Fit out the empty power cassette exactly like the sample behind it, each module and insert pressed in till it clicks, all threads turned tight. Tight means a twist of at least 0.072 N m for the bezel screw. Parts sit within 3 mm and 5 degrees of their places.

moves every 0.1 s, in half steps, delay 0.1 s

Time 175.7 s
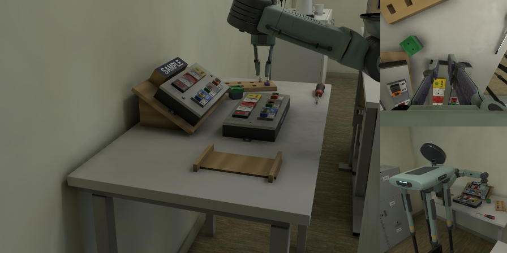C521 R561591624500600499597500475020e535532535

R515514628502494499500
R515518628
R514522626502496501500
R513524614502496501500
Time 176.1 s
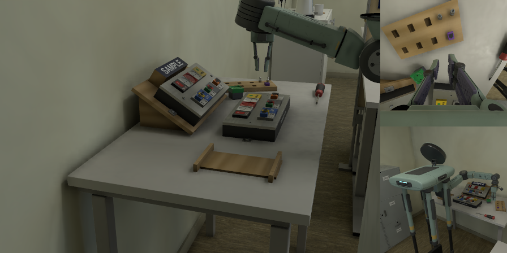C521 R564594652501600499598499478020e543535561

R511526590502496501500
R506528564
R502526541
R498524523502498501500
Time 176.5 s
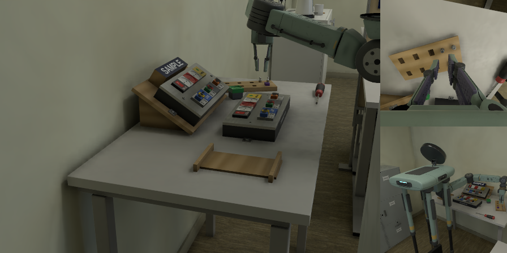C521 R567599669500600499598499481020e553540580

R497518511
R497514505
R498510501
R500508500
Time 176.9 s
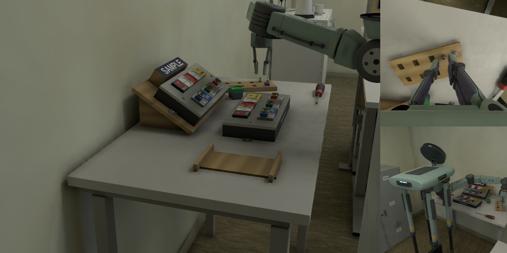C521 R567602672500600500598500482020e555543582

hold
R500502500
hold
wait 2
R499510498
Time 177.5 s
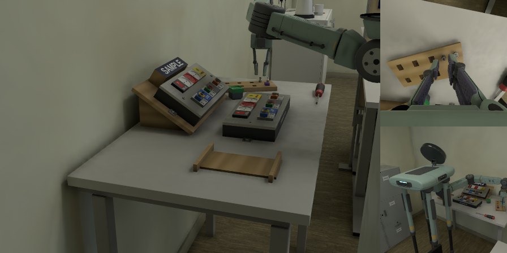C521 R567603672500600500598500481020e555543582

R499518496
R499522496
R499518498500498500480
R500510500500500500500
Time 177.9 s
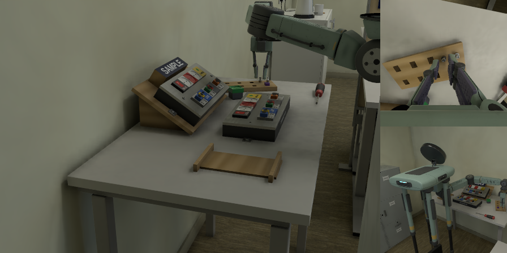C521 R567607671500600500598500482020e554544582

hold
hold
hold
hold
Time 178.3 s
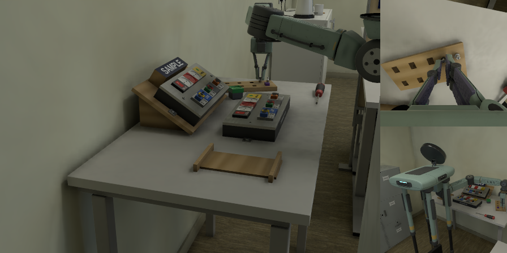C521 R567607671500600500598500481008e554545582

hold
R499480498
R497462490500498500500
R493452465500488500500
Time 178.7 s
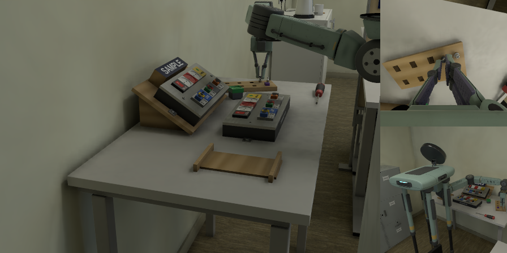C521 R567605671500600500598500482008e554544582

R487456433500478500500
R481462404500468500500
R476468382499460498500
R476476376498458499500e450472385
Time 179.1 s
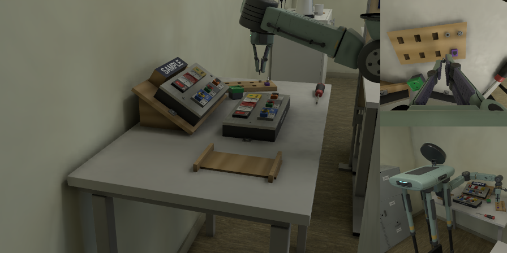C521 R563596655499600501600501500008e547537569

R476480374498456499500
R478484376498456499500
R476486374498456499500e469502380
R475488370497456497500e474514377
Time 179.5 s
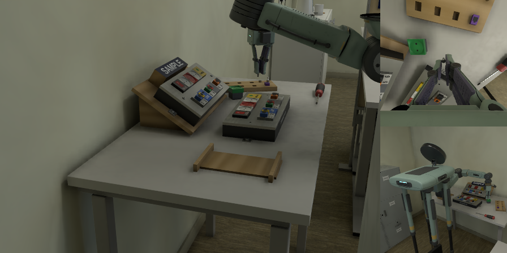C521 R558592629499600501595501531008e538530544

R476492374497458497500e488502375
R475492372498456499500e501492370
R475492372498456501500e514488368
R475496370498456499500
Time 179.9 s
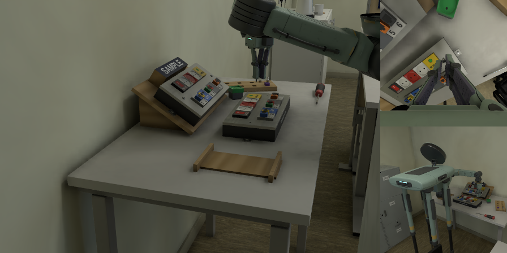C521 R553590602499600501581500559008e535531517

R475500372498456499500
R475502372498456499500
R475502372498456499500
R476506374499456498500
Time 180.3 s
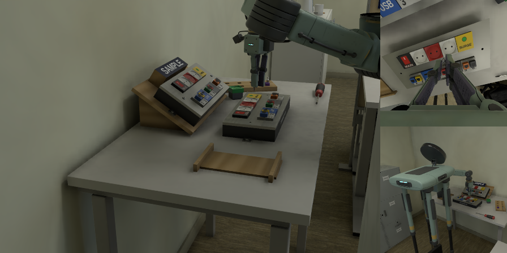C521 R548590575500600500558500582008e542530488

R476510376500458500500e575520382
R477516378498458501500
R478520392498462499500
R484522413498470499500
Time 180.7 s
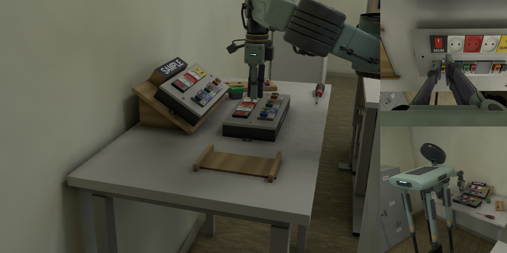C521 R543592549500600500530500595008e557533462

R488524439498480501500
R493522465498488501500
R495520481
R497516490500498500500
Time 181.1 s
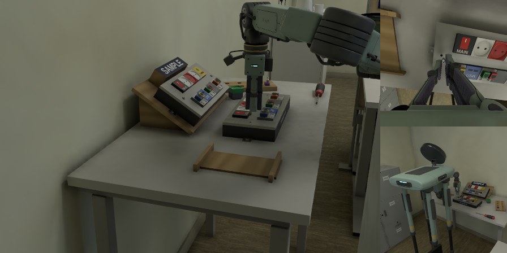C521 R541597538500600500517500599008e568536452

R499512496
R500508500
R500506500
R500504500
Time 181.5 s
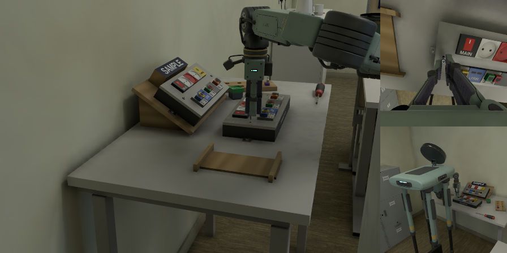C521 R541599537500600500517500599008e569538451

hold
R500500500500498500500
hold
hold
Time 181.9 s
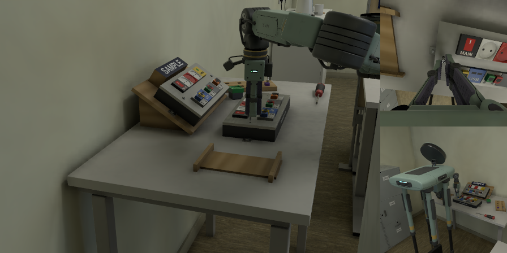C521 R541600537500600500516500599008e569538451

R500504500
R500506500
R500510500
R500510500
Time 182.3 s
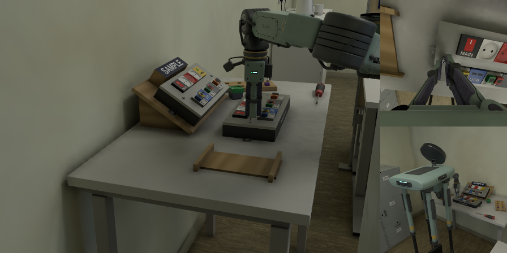C521 R541600537500600500516500599008e569538451

R500508500
hold
hold
hold
R500510500
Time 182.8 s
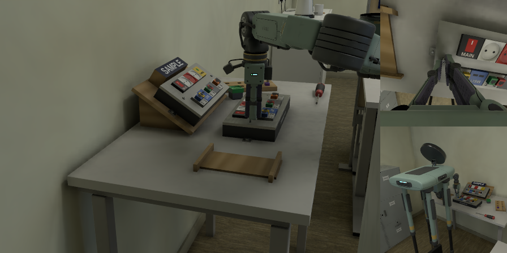C521 R541602537500600500516500599008e568539451

R500520500
R501516502
hold
hold
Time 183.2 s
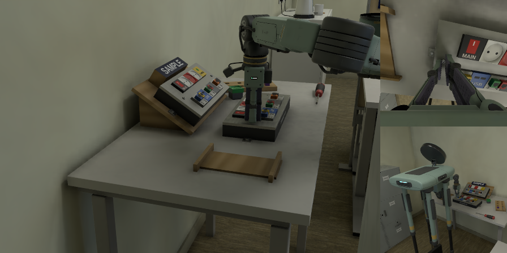C521 R540604537500600500516500599008e568540451

R499502498500548500500
R497502495500594500500
R495502495500616500500
R495502495500622500500e491546498
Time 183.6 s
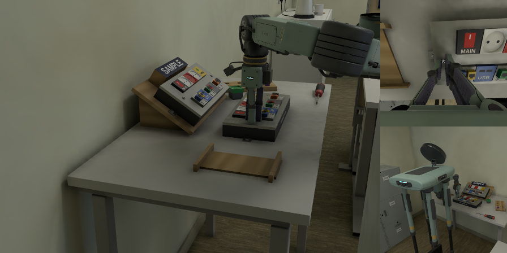C521 R540604536500600500546500589008e568542450

R493502498500624500500
R491502498500622500500
R492502500500622500500
R492502502500624500500
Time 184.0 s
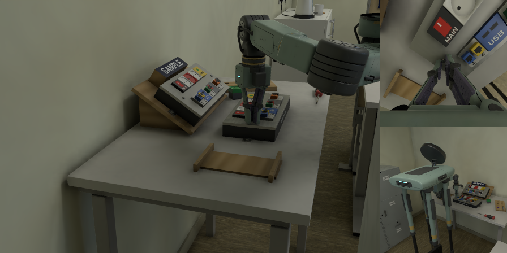C521 R539604535500600500598500521008e566551449

R493502504500622500500
R493502504500626500500e490516509
R495502505500624500500e495492505
R496502507500622500500
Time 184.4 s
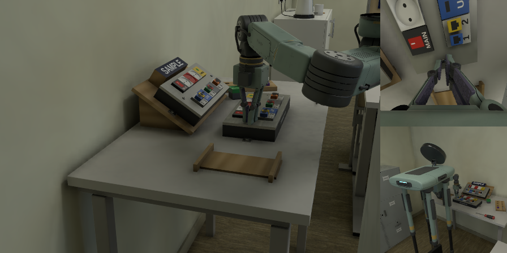C521 R538604536500600500577500436008e564555450

R498502507500620500500
R500502508500622500500e491510506
R500502508500624500500e497488503
R502502508500624500500e497492503
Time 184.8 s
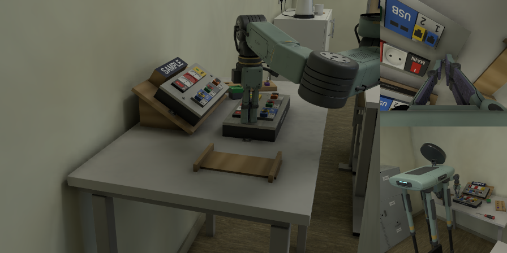C521 R537604537500600500500500400008e563556452

R503502505500620500500
R503502505500606500500
R503502503500568500500
hold
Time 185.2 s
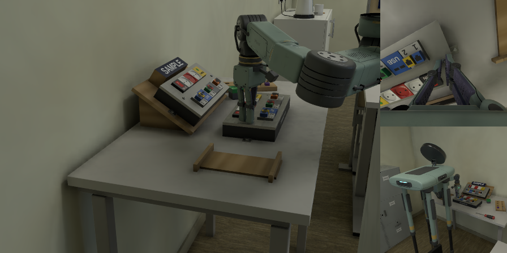C521 R538604538500600500424500435008e562557452

hold
hold
R500502500500500500510
R500502500500500500509
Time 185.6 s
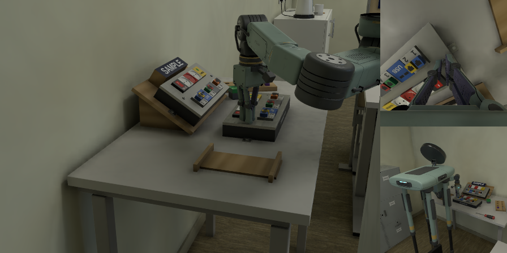C521 R538604538500600500418500443008e562557452

hold
hold
R499500498500474500500
R497500497500430500500
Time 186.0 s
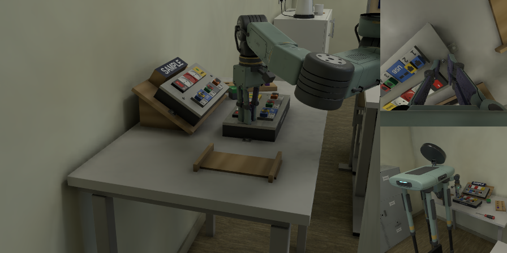C521 R538604538500600500417500444017e562557452

R497498495500396500500
R497498495500382500500
R498498494500378500500
R498500494502378499500
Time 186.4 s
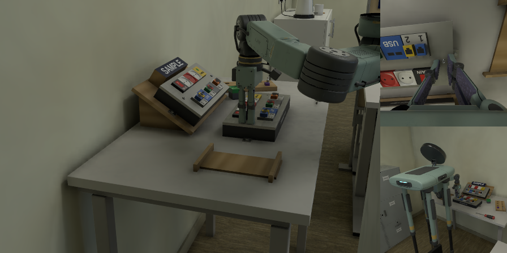C521 R537604537500600499469499405017e563553452

R500500492501378502500
R502500493500378500500
R505500495500380500500
R505500495500378500500
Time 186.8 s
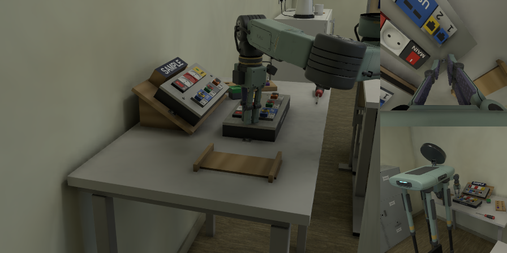C521 R537604536500600500554500416017e566547451

R505500497501378502500
R506500498501378502500
R506500498500376500500
R506500500502376499500
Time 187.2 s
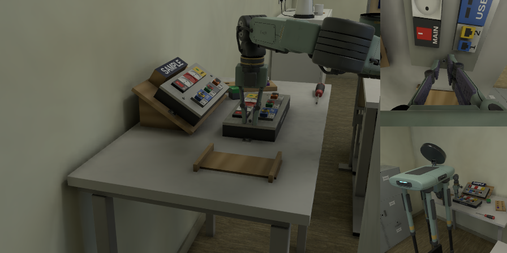C521 R538604535499600499599500489017e569539450

R507500502502378499500
R505500505500378500500e501490502
R505502505500380500500e497500503
R503504505500386500500e497500503
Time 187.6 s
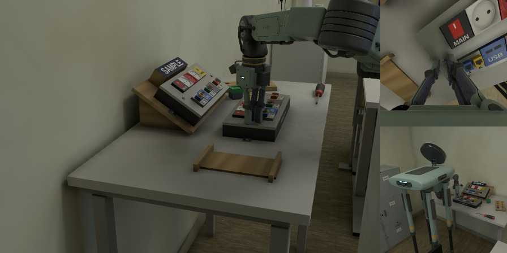C521 R540604536500600500570500571017e570532452

R503504503500412500500e494514500
R501504502500454500500
hold
hold
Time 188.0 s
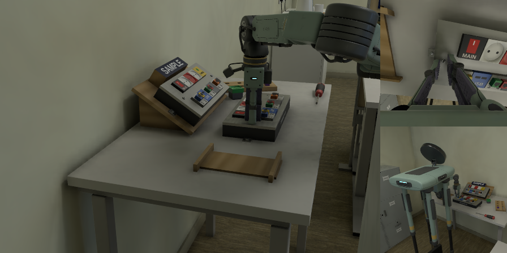C521 R540604537500600500517500599017e570534451

R500502500
R500500500500502500492
R500498500500502500492
R500498500500500500484
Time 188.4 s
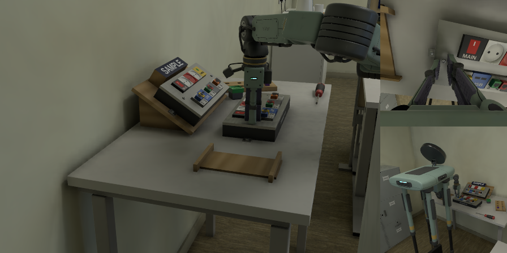C521 R540604537500600500516500599014e570534451

hold
hold
hold
R499500498500508500500
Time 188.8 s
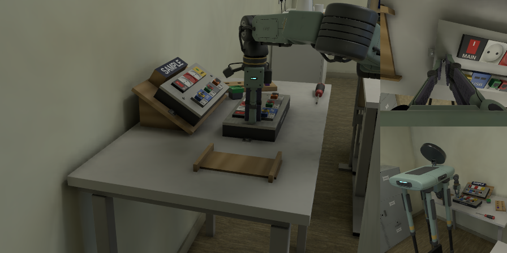C521 R540604537500600500516500599008e570534451

R497500497500548500500
R497500495500590500500
R495500495500612500500
R495500495500620500500
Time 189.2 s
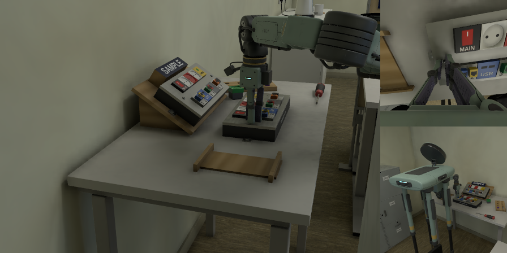C521 R540604536500600500556500583008e569537451

R493500496500622500500
R493500498501622502500
R492500500501622502500e488544501
R492500502500622500500
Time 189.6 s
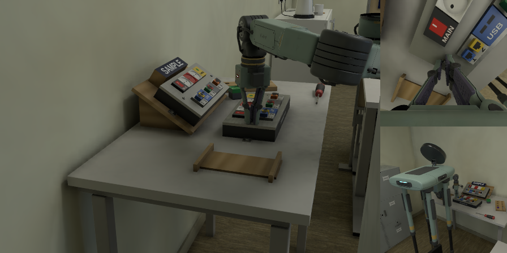C521 R539604535500600500600500508008e568545449

R492500502500620500500
R493500504500620500500
R495500505500622500500
R496500507500622500500
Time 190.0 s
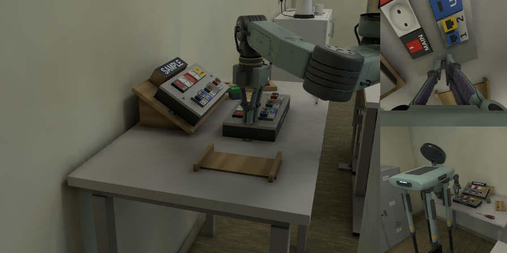C521 R538604536500600500570499428008e565553450

R498500507500622500500e493508504
R500500506500620500500e498490501
R500500506500620500500
R502500508500624500500
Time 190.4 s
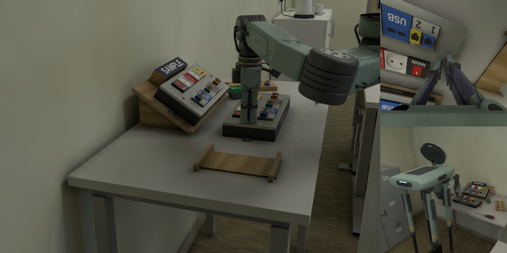C521 R537604537500600499488499401008e563555451

R503500505500618500500
R503500505500606500500
R503500503500564500500
R501500502500526500500
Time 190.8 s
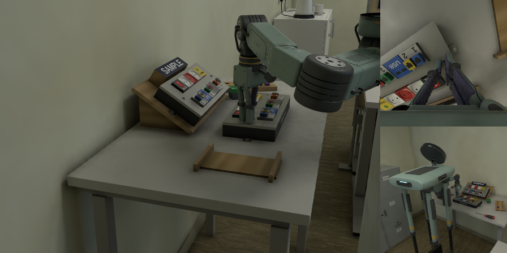C521 R538604538499600499420499440008e561558453

R500500500
hold
R500500500502500499510
hold
